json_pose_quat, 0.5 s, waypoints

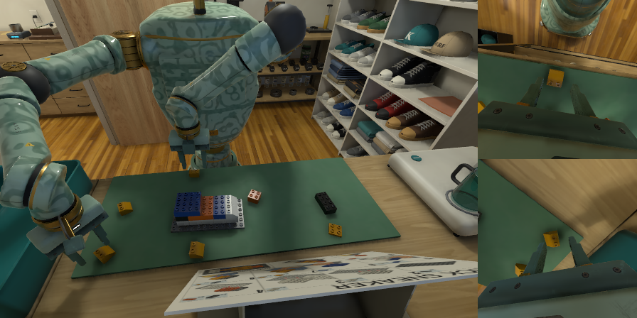R 605 -269 898, 0 0 -100, 77 -64 0, 44. L 343 -55 895, -1 0 -100, 5 100 0, 53. Base. Camera 880 21 1366, -75 9 -65, 12 99 0
{"right": {"position": [0.605, -0.269, 0.898], "rotation": [0.002, 0.905, 0.425, 0.000], "gripper": 0.044}, "left": {"position": [0.343, -0.055, 0.895], "rotation": [0.004, -0.026, -1.000, -0.002], "gripper": 0.053}, "base": [0.000, 0.000, 0.000]}

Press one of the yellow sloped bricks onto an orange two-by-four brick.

{"left": {"position": [0.342, -0.061, 0.874], "gripper": 0.045}}
